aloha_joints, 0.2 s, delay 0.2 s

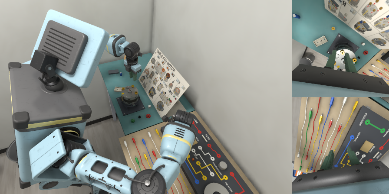R joints 139 58 -118 100 -77 84 -83, 496 -356 1012, -1 -1 -100, 86 52 -1, 42. L joints 123 32 -91 93 99 -93 -105, 519 147 1043, 0 0 -100, 24 -97 0, 27. Torso joints 440. Base. Camera 158 -608 1794, 35 56 -75, 87 -50 3
[2.141, 0.560, -1.589, 1.629, 1.721, -1.631, -1.829, 0.24, 2.428, 1.005, -2.055, 1.740, -1.347, 1.459, -1.450, 0.38, 0.440, 0.000, 0.000, 0.000]

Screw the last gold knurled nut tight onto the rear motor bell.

[2.083, 0.622, -1.662, 1.554, 1.662, -1.541, -1.263, 0.29, 2.434, 1.006, -2.052, 1.741, -1.346, 1.463, -1.450, 0.38, 0.439, 0.000, 0.000, 0.000]
